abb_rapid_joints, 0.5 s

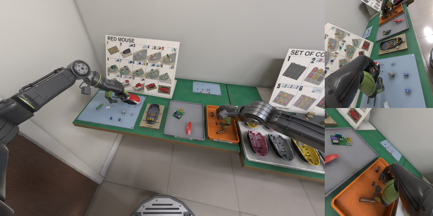R joints 54 69 -70 116 46 -56 52, 472 -280 6, -1 5 -100, 100 7 0, 7, tips 18 31 106, 18 63 108, 7 43 72, -10 40 63, -22 40 56. L joints 73 46 -72 75 104 -65 -50, 561 214 59, 1 0 -100, -33 94 0, 7, tips 17 -31 107, 18 -63 108, 6 -43 74, -10 -40 66, -21 -39 59. Torso joints 381. Base. Head 0 48. Camera 102 -1 523, 67 0 -74, 0 -100 0
T_ROB_R: MoveAbsJ [54.1,68.5,-69.7,115.7,46.1,-55.6,52.5], vmax, fine, tool0;
T_ROB_R: g_MoveTo 7.4;
T_ROB_R: Set_thumb [17.7,30.7,106.3];
T_ROB_R: Set_index [17.9,63.2,108.1];
T_ROB_R: Set_middle [6.6,43.1,72.3];
T_ROB_R: Set_ring [-9.7,40.3,62.7];
T_ROB_R: Set_little [-21.8,39.7,56.0];
T_ROB_L: MoveAbsJ [72.8,45.7,-72.2,74.5,104.3,-65.5,-49.7], vmax, fine, tool0;
T_ROB_L: g_MoveTo 7.2;
T_ROB_L: Set_thumb [17.3,-30.8,106.7];
T_ROB_L: Set_index [18.0,-62.8,107.7];
T_ROB_L: Set_middle [6.3,-43.2,73.8];
T_ROB_L: Set_ring [-10.4,-40.3,65.9];
T_ROB_L: Set_little [-21.5,-39.2,59.4];
Set_torso [380.5];
Set_base [0.0,0.0,0.0];
Set_head [-0.1,47.9];

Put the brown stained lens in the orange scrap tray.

T_ROB_R: MoveAbsJ [54.8,68.8,-69.2,116.4,47.0,-56.6,52.3], vmax, fine, tool0;
T_ROB_R: g_MoveTo 3.0;
T_ROB_R: Set_thumb [17.7,36.4,104.8];
T_ROB_R: Set_index [18.4,57.4,105.7];
T_ROB_R: Set_middle [5.8,43.4,73.6];
T_ROB_R: Set_ring [-9.7,40.4,65.2];
T_ROB_R: Set_little [-20.9,39.2,59.6];
T_ROB_L: Set_thumb [17.3,-30.4,105.9];
T_ROB_L: Set_index [18.0,-62.7,108.2];
T_ROB_L: Set_middle [6.3,-43.3,74.0];
T_ROB_L: Set_ring [-10.5,-40.4,65.8];
T_ROB_L: Set_little [-21.2,-39.2,59.5];
Set_base [-0.1,0.2,0.0];
Set_head [-0.3,47.8];
